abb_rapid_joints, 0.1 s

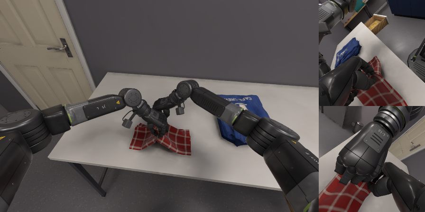R joints 61 22 -66 71 83 -61 -39, 536 -35 933, 0 0 -100, 25 97 0, 3, tips 17 40 123, 21 58 125, 3 59 125, -13 54 122, -28 56 109. L joints 72 22 -88 79 -76 57 124, 449 -15 933, 1 0 -100, 21 98 0, 1, tips 15 -41 123, 20 -56 125, 4 -57 125, -12 -53 122, -27 -54 109. Torso joints 391. Base. Head -3 45. Camera 75 -4 1486, 71 -4 -71, -5 -100 0
T_ROB_R: MoveAbsJ [61.0,22.2,-65.8,70.7,82.8,-61.4,-39.0], vmax, fine, tool0;
T_ROB_R: g_MoveTo 3.1;
T_ROB_R: Set_thumb [17.5,40.3,122.6];
T_ROB_R: Set_index [21.0,58.0,125.0];
T_ROB_R: Set_middle [3.4,58.6,124.6];
T_ROB_R: Set_ring [-13.0,53.8,122.0];
T_ROB_R: Set_little [-27.8,55.6,109.3];
T_ROB_L: MoveAbsJ [72.1,21.9,-88.2,78.7,-75.6,57.2,124.4], vmax, fine, tool0;
T_ROB_L: g_MoveTo 1.0;
T_ROB_L: Set_thumb [15.1,-40.5,123.0];
T_ROB_L: Set_index [20.4,-55.8,124.8];
T_ROB_L: Set_middle [4.1,-57.2,124.9];
T_ROB_L: Set_ring [-12.2,-52.8,121.9];
T_ROB_L: Set_little [-27.2,-54.1,109.3];
Set_torso [390.8];
Set_base [0.0,0.0,0.0];
Set_head [-2.9,44.7];

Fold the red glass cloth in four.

T_ROB_R: MoveAbsJ [63.5,23.1,-66.6,72.5,84.2,-62.5,-37.0], vmax, fine, tool0;
T_ROB_R: g_MoveTo 0.0;
T_ROB_R: Set_thumb [17.0,50.3,119.1];
T_ROB_R: Set_index [20.5,49.2,121.9];
T_ROB_R: Set_middle [3.8,55.1,123.3];
T_ROB_R: Set_ring [-12.9,53.5,121.8];
T_ROB_R: Set_little [-27.7,56.3,109.3];
T_ROB_L: MoveAbsJ [74.1,22.4,-87.6,80.4,-74.9,58.6,126.3], vmax, fine, tool0;
T_ROB_L: g_MoveTo 0.0;
T_ROB_L: Set_thumb [16.3,-53.5,117.9];
T_ROB_L: Set_index [20.0,-47.8,121.8];
T_ROB_L: Set_middle [4.3,-52.4,123.0];
T_ROB_L: Set_ring [-12.1,-51.8,121.6];
T_ROB_L: Set_little [-27.1,-54.1,109.3];
